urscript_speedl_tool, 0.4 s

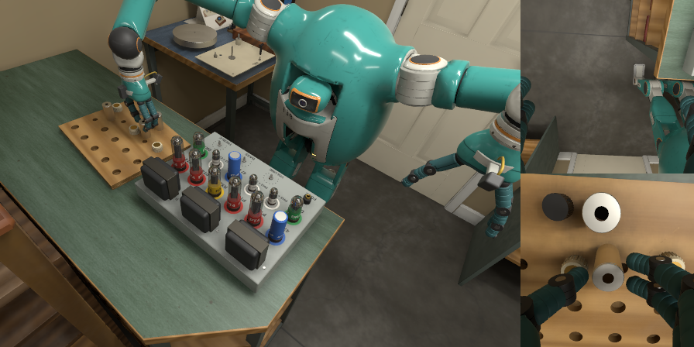R -289 577 716, 0 100 0, 79 0 -61, 33, tips 0 -25 145, 12 25 147, -12 25 147. L 376 377 319, 0 100 0, -79 0 61, 126, tips 0 75 145, 12 -74 147, -12 -74 147. Base. Camera 650, 8 73 68, 99 -11 0

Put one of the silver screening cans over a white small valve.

speedl(in_tool([0.000, 0.001, 0.009, 0.00, 0.00, 0.00]), a=5) # right
rq_move(218) # right
set_thumb([0.000, 0.014, 0.000]) # right
set_index([0.000, -0.014, 0.000]) # right
set_middle([0.000, -0.014, 0.000]) # right
speedl(in_tool([0.000, 0.000, 0.000, 0.00, 0.00, 0.00]), a=5) # left
rq_move(0) # left
set_thumb([0.000, 0.000, 0.000]) # left
set_index([0.000, 0.000, 0.000]) # left
set_middle([0.000, 0.000, 0.000]) # left
set_base([0.000, 0.000, 0.000])
